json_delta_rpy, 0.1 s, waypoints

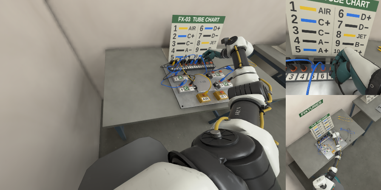R 473 -723 69, 28 37 -88, 81 -59 1, 0, tips 18 37 105, 20 49 106, 7 44 68, -9 40 60, -21 39 55. Base. Head -27 48. Camera 139 -39 487, 46 -30 -83, -45 -89 7

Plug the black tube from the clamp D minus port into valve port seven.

{"arm": {"position": {"x": 0.0, "y": 0.0, "z": -12.0}, "rotation": {"roll": 0.2, "pitch": 0.4, "yaw": 0.1}, "thumb": {"thumb_x": 2.7, "thumb_y": 21.2, "thumb_z": -13.1}, "index": {"index_x": 5.0, "index_y": -19.2, "index_z": -14.9}, "middle": {"middle_x": 0.0, "middle_y": 0.0, "middle_z": -2.2}, "ring": {"ring_x": -0.1, "ring_y": 0.1, "ring_z": -1.5}, "little": {"little_x": 0.0, "little_y": 1.0, "little_z": -2.0}}, "base": {"forward": 0.2, "left": 0.8, "turn_left": 0.0}, "head": {"pan": 0.2, "tilt": 0.0}}
